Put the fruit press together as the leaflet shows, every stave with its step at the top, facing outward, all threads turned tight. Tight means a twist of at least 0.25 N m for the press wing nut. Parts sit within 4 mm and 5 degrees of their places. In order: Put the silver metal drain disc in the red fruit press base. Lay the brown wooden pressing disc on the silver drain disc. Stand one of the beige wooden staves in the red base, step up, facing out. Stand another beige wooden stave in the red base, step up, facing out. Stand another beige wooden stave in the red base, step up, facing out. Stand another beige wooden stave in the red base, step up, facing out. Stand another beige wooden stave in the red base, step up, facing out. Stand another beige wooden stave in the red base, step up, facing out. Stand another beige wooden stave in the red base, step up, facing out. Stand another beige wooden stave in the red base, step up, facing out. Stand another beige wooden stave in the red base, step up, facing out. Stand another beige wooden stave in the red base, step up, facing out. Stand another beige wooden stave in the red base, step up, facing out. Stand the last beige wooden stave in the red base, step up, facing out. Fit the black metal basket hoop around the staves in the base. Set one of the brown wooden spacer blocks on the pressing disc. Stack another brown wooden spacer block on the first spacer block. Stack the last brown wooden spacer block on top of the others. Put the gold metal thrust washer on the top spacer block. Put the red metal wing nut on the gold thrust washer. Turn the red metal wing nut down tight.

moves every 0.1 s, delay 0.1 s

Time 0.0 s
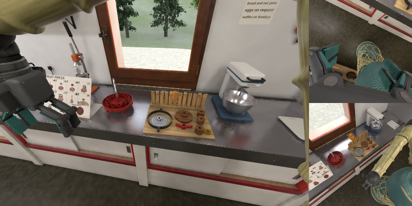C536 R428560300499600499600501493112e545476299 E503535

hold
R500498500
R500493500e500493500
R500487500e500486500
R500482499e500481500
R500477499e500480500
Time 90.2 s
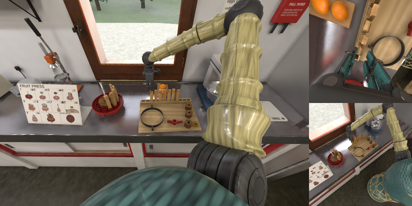C546 R488644430500600500503500400028e576525375 E460545

hold
hold
hold
R499500499
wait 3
R499507500
R500515500
R500518500
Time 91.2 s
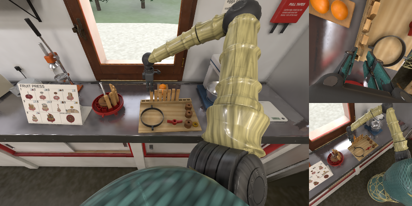C546 R488647430500600500503500400028e575526376 E460545

R500517500
R500510499
hold
hold
R499499499500500500472
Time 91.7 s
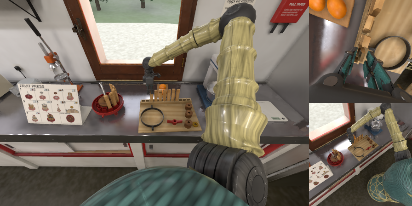C546 R488652430500600500503500400028e574528377 E460545

hold
hold
hold
hold
hold
R500491500
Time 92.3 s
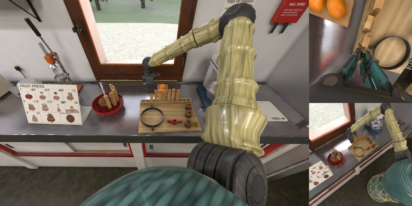C546 R488652430500600500503500400011e574528377 E460545

R500480500
R499468499
R496460499
R488459502
R477462506500501499500
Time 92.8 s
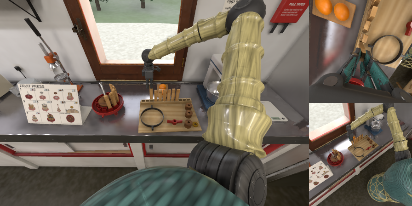C546 R486635430499600500503500400011e576522374 E460545

R463465510e467482502
R452468512500501500500e456483504
R448468513500501500500
R448468513
R449468513
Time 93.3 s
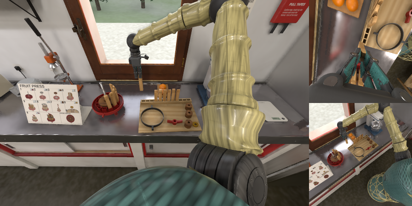C546 R461617437501600499501499400011e554515376 E460545

R449468514501501501500
R448469514
R448469513501501500500
R448471511
R448474508501501500500
